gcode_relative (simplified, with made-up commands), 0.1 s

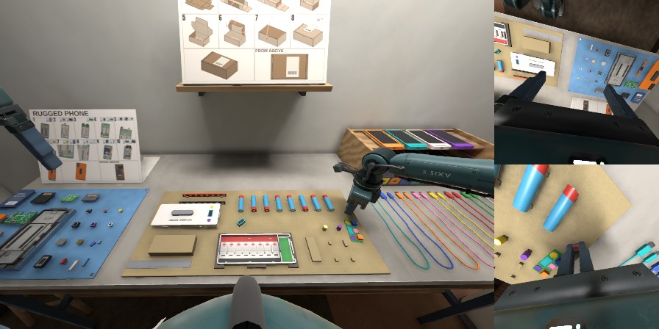R 468 -352 24, 0 0 -100, 80 -60 0, 11. L 345 402 321, 0 0 -100, 0 100 0, 110. Base. Head 0 38. Camera 116 0 494, 79 0 -61, 0 -100 0

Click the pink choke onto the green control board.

T1 G91 G1 X-1.0 Y0.0 Z6.0 A0.0 B0.0 C-0.5 S0.0
